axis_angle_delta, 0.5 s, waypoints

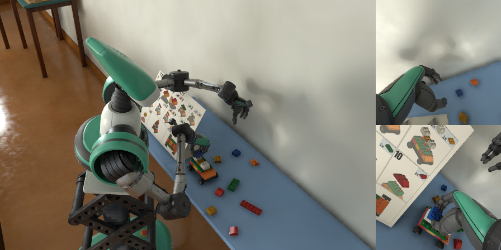R 356 144 97, 2 -2 -100, 86 52 1, 26, tips 15 25 124, 23 67 125, 6 66 125, -10 43 56, -22 42 51. L 540 199 252, -1 0 -100, -71 -70 1, 44, tips 15 -17 124, 24 -76 126, 6 -76 125, -10 -40 66, -21 -39 59. Base. Camera 190 -1113 1285, 7 78 -63, 100 -7 3

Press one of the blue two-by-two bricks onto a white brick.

right position: 0.0 0.0 0.5; rotation: -0.01 0.28 -0.96 0.8; gripper: 1.1; thumb: 0.1 1.3 -0.3; index: 0.0 -0.6 -0.1; middle: 0.0 -0.8 -0.2; ring: 0.0 0.0 0.0; little: 0.1 -0.1 0.1
left position: 0.0 0.0 -0.1; rotation: -0.21 -0.52 0.83 0.3; thumb: 0.0 0.0 0.0; index: 0.0 0.0 0.0; middle: 0.0 0.0 0.0; ring: 0.0 0.0 0.0; little: 0.1 0.0 0.0
base: 0.0 0.0 0.1
